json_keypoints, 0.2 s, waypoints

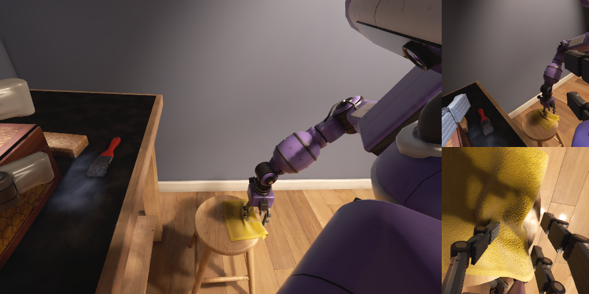R 413 -358 471, 0 0 -100, -73 -69 0, 63. L 449 235 1155, 21 -97 -11, -98 -21 1, 128. Camera 202 251 1251, 47 -67 -58, -78 -62 9
{"right": {"points": [413.2, -358.0, 591.5, 443.0, -329.6, 471.3, 382.3, -386.7, 471.7]}, "left": {"points": [423.8, 351.8, 1168.2, 376.7, 219.4, 1155.9, 521.3, 251.0, 1153.7]}}

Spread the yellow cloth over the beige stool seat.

{"right": {"points": [413.0, -358.1, 596.2, 443.0, -329.6, 476.1, 382.3, -386.6, 476.3]}, "left": {"points": [423.8, 351.6, 1168.3, 376.8, 219.3, 1155.9, 521.4, 250.8, 1153.8]}}
